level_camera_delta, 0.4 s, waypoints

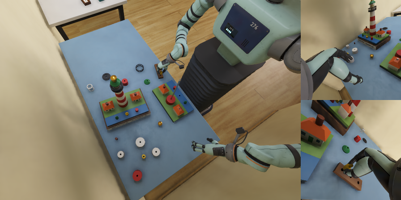R 109 769 533, 0 100 0, -98 0 -18, 5, tips 13 26 105, 13 51 106, 6 36 55. L 258 619 64, -11 90 43, 97 0 24, 59, tips 13 -3 105, 18 -75 106, 4 -75 105. Base. Camera 819, 4 92 39, 100 -5 0

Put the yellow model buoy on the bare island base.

R536467456500501500495t501514496i502486495m500501498 L500500500500500500501t500500500i500500500m500500500 B500500500
